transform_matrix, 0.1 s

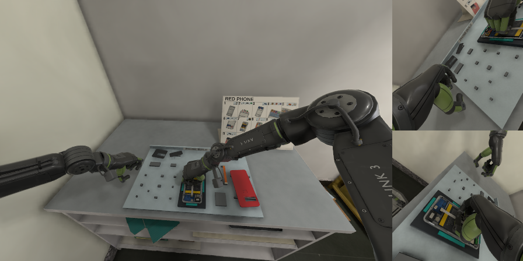R 414 45 27, 0 0 -100, -1 100 0, 0, tips 17 40 106, 20 51 107, 6 44 69, -10 41 61, -21 40 56. L 419 300 70, 1 0 -100, -90 44 -1, 18, tips 17 -24 106, 17 -70 107, 6 -43 74, -10 -40 66, -21 -39 59. Base. Camera 109 8 560, 79 5 -61, 7 -100 0
right matrix: -1.000 -0.008 0.004 0.414 -0.008 1.000 0.000 0.045 -0.004 0.000 -1.000 0.027; gripper: 0.000; thumb: 0.017 0.040 0.106; index: 0.020 0.051 0.107; middle: 0.006 0.044 0.069; ring: -0.010 0.041 0.061; little: -0.021 0.040 0.056
left matrix: -0.436 -0.900 0.009 0.419 -0.900 0.436 0.001 0.300 -0.005 -0.007 -1.000 0.070; gripper: 0.018; thumb: 0.017 -0.024 0.106; index: 0.017 -0.070 0.107; middle: 0.006 -0.043 0.074; ring: -0.010 -0.040 0.066; little: -0.021 -0.039 0.059
base: 0.000 0.000 0.000

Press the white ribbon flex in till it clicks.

right matrix: -1.000 -0.009 0.004 0.413 -0.009 1.000 -0.001 0.045 -0.004 -0.001 -1.000 0.021; thumb: 0.018 0.044 0.104; index: 0.021 0.046 0.105; little: -0.021 0.040 0.055
left matrix: -0.436 -0.900 0.008 0.419 -0.900 0.436 0.001 0.300 -0.005 -0.007 -1.000 0.070; gripper: 0.019; thumb: 0.017 -0.023 0.106; index: 0.016 -0.071 0.107; little: -0.022 -0.039 0.060
